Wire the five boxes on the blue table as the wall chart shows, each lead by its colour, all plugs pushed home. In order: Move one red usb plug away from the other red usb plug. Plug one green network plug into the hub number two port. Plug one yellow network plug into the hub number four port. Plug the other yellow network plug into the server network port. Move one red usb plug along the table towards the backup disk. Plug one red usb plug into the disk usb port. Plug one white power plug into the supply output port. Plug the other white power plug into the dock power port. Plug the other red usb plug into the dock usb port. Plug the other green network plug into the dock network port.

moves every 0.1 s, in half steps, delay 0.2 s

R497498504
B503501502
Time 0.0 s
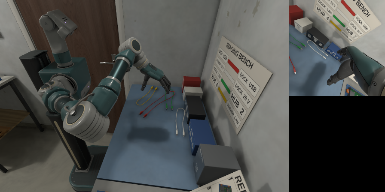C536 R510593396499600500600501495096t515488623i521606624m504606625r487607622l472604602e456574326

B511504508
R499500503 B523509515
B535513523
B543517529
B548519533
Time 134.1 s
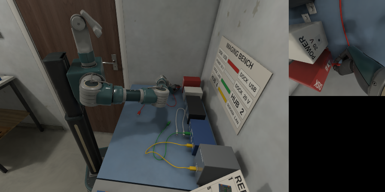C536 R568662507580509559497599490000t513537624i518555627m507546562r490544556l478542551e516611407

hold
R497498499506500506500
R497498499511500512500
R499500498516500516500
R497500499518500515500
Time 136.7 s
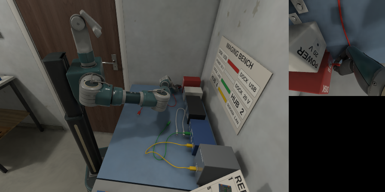C536 R570662507578511561480598507000t512537624i516554626m507546562r490544556l478542551e516614402

Rt507530487i507467483m500499501r500499500
R504496498t507532484i507465480
R505496497502500499500t508533484
R508496498504500503500i507464479
R511494499505500504500i507464480
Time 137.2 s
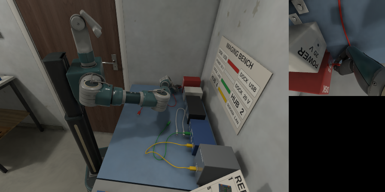C536 R571662507578511561480598507000t511538624i516554626m507545563r490543556l478542551e516614402

R512494498506502503500
R515494499505502502500
R517494498505502502500
R520492498506502503500t510530486
R521492497506502503500
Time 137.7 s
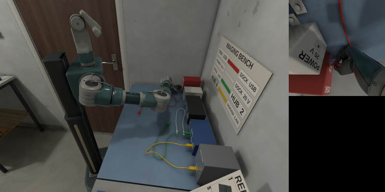C536 R571662507578512562477597511000t510539623i517555627m507545563r490543556l478542551e516614401

R524492498505502502500
R526492497t510529485i507463479
R524492498502502499500
hold
hold
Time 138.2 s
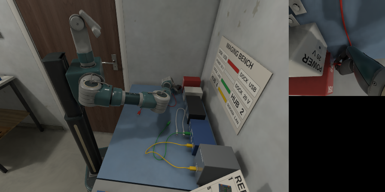C536 R572662506578512562473595515000t507543621i516557627m507545563r490543556l478542551e516615400

Rt512524489
hold
hold
R513488502
R510486501
R513486502502502499500
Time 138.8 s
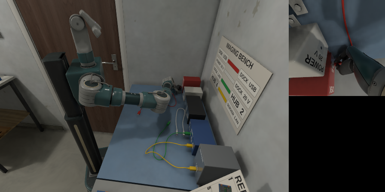C536 R573662506577512562473595515000t506545620i516557627m507545563r490543556l478542551e517615400

R514486501504504500500e502490504
R518486499507504501500
R521486500507502501500
R523486501507502501500
R525486500505502502500
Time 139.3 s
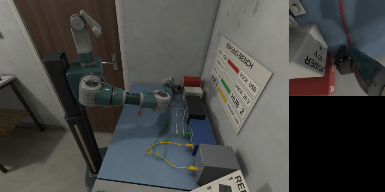C536 R573661506578512561471594518000t506546620i516559627m507545563r490543556l478542551e517614399

R525486500505502502500
R528486501507502501500
R528486501
R528486501504504498500
hold
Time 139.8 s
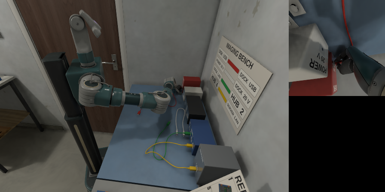C536 R574661506577513562467592523000t504549619i516560628m507545563r490543556l478542551e517614398

hold
hold
R515492503496500493500t513514494i506462482
R507496505491500491500t513511496i505465484
R499500507490500490500t513510497i505467486
R497502506490500490500t512509498i504470488
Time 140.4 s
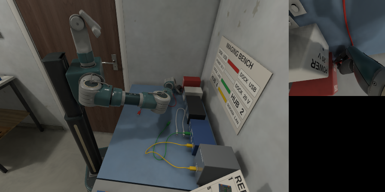C536 R574661506577513562467592522000t504549618i517560628m507545563r490543556l478542551e517615399

R496504505492500493500t512510498i504472489
R496502505493500495500t512511497i504475490
R495500503i503477491
Ri504479492
R497500504t510514495i503480492
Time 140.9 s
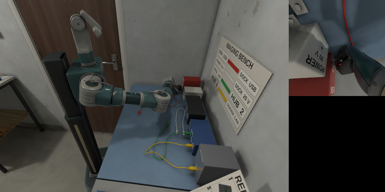C536 R573662506578513562472595515000t504542622i516556627m507545563r490543556l478542551e517614400

hold
Ri501481492
R503500496t506514494
Rt510507498i497484493r500501500
Rt514503501i501489496m500501499
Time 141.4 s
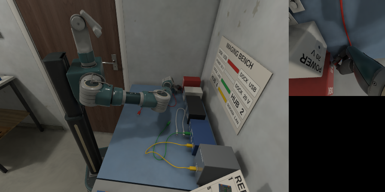C536 R573662507578513562473595515000t504545620i520552626m507545563r490543556l478542551e517614401

Rt515501502i501494498
Rm499500500
Rt514505500m500500501l501500501
Rr500499501
hold
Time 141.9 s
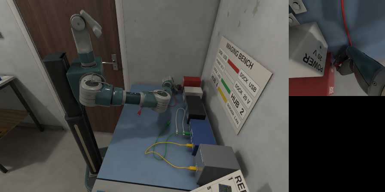C536 R573662507578513562473595515000t502540622i517548625m506545563r490543556l478542551e517614401

Rt514505500
R494498501t514504501m500499501
R482496501497500499500i501496499l500500501
R466492500495498496500i500496499m500499502r499500501
R451490497492498493500t510506499i500495498l500499501
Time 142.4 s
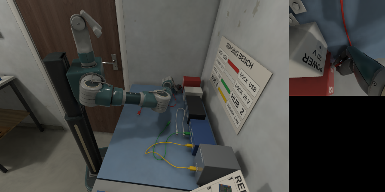C536 R572662507578513562473595515000t502538622i517549625m507545564r490543557l479542551e517614400

R440488494488498491500t505508498
R434488493485498490500m500500501r500499501l501499501e504488495
R433490491484498488500e504486498
R435492490484498488500i501496499e503490501
R434492488484498488500e501494502
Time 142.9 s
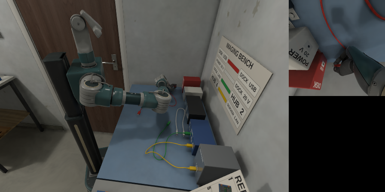C536 R559659505577513562479598506000t508533625i517550625m507544566r490542558l478540553e517613398

R436492487487498489500e501496502
R438490486488498491500e501494502
R445494487489500492500e501492506
R459494493493500495500
R475498496496500497500
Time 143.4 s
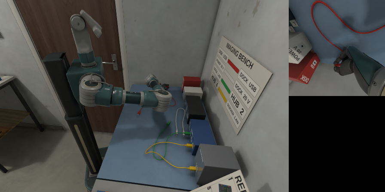C536 R544657502577513562488599494000t508534624i517551626m507544566r490542559l479540553e518611398

R487500498t504509498
Rm500500501
Rr500500501
Rl500500501
hold
R498492501
R496480502499498498500
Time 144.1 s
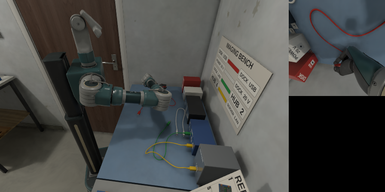C536 R540657501578513562490599491000t508534624i517551626m507544567r490542559l478540554e518610399

R495470503491490500500
R492464502479480503500
R489470504470472503500
R481486506465468503500
R477500508464466501500
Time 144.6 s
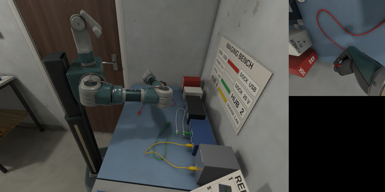C536 R539651501571520567491598481000t508534624i517552626m507544567r490542560l478540554e519605399

R480502509465466499500i500494498
R481504508466468496500r500500499l501500499
R481504508466468496500i501493498
R480504509465468494500
R481504508466468491500m500500499
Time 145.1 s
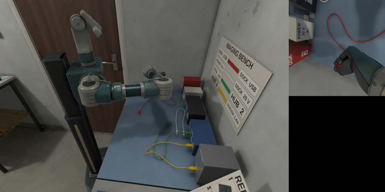C536 R533652503551541576501588452000t508534624i517552626m507544567r490542559l478540554e519595403

R480504509466466489500
R482504510468466488500i501494498
R482504510469468485500e492502527
R480504509470468482500i500494498m500500501l500500501e494524526
R478506510470468482500i500495498r500500501
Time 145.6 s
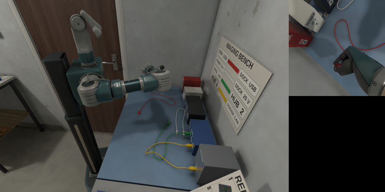C536 R528654505533559574525570433000t508534624i518551626m507544566r490542559l479540553e518589410

R478506510471468480500
R478508510474468478500
R476510511476466477500
R476512511476468477500
R474512510478470476500
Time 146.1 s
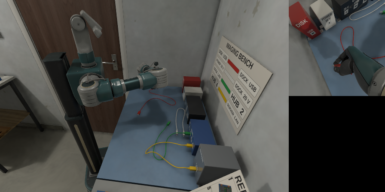C536 R523656507525571566555545430000t508534625i517550625m507544567r490542560l478540554e515589418

R475512509484476479500
R481508506490484485500
R489504504493492492500
Re511638462
hold
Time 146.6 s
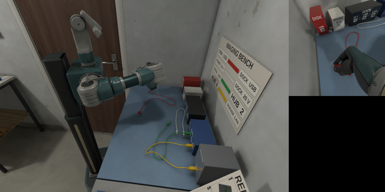C536 R518659509524577560575525439000t508534624i517550625m507544567r490542560l478540554e511586425

Re515640456
Re515640456
Re515640456
Re515640456
Re515640456
Re515640456
Re515640456
R499500498
R500500496
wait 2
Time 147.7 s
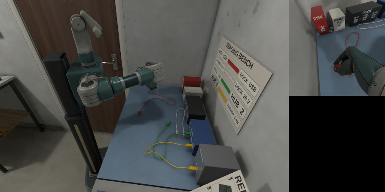C536 R517659509524577559575524439000t508534624i517550625m507544567r490542560l478540554e511586426

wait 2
R498510501e502518499
R498524501e504534495
R497532499t508512498i501493498e504544495
R497530499
R497522499e502546492
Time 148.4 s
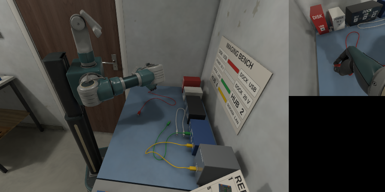C536 R518662509524577559575524439000t508534624i517550625m507544567r490542560l478540554e511589426

R498512501e503540489
R499512498e504536486
R498510501e500526496
Re500518496
hold
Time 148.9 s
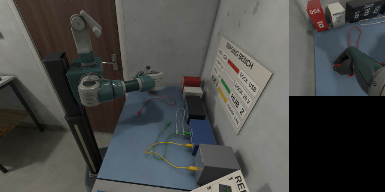C536 R518667509524577559575524439000t510535625i517552626m507544567r490542560l478540554e512598424

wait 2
Rt505513497i501490496m500500499r500500499l500501499
Rt503507498i500494498l500500499
Rt500501500i500499500m500500501r500500501l500499500
Rt500499500i500501500m500500501r500500501l500499501
Rt501498500i501501500l500500501
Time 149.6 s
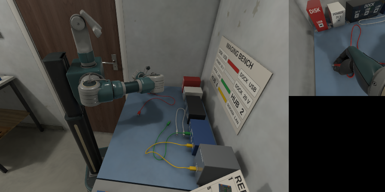C536 R518667509524577559575524439000t510534625i517552626m507544566r490542559l478541553e512601423

Rt501498500i500503500
Rt501498500i500505501
Rt503495499i498514499m500500502r500500502l501500501
Rt505490499i498521498m500499504r500499503l501499503
Rt504494499i497520496m500499505r500498503l501499504
